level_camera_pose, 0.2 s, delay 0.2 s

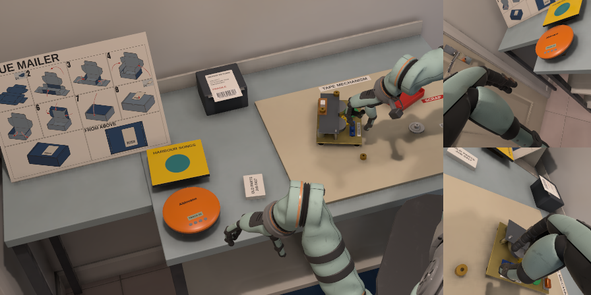R 245 1129 1156, 0 100 0, -89 0 46, 12, tips 13 22 105, 13 57 105, 6 36 62. L -16 1028 740, 0 100 0, 92 0 -40, 81, tips 13 10 103, 18 -89 104, 3 -89 105. Base. Camera 1222, -6 71 70, 100 8 0
R561782539500600500411500546012t500500500i500500500m500500500 L496757435500600500592500460081t500500500i500500500m500500500 B500500500

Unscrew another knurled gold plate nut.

R559781547500600500428500570013
